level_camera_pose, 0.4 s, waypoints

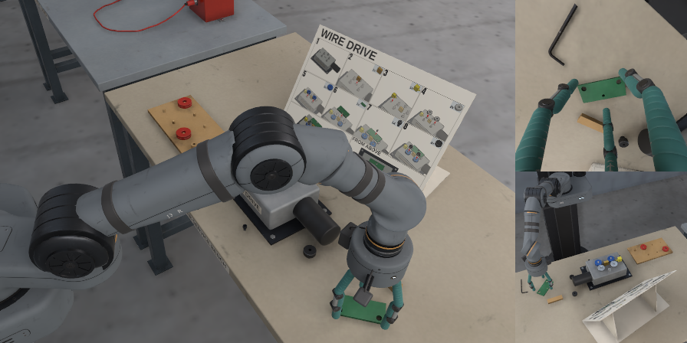R 214 847 500, -1 100 0, -95 -1 -30, 90. Base. Camera 877, 1 70 71, 100 -2 0
R553712375499600500405499470090 B500500500

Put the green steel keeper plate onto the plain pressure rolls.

R553716375500600500405500470090 B500499500
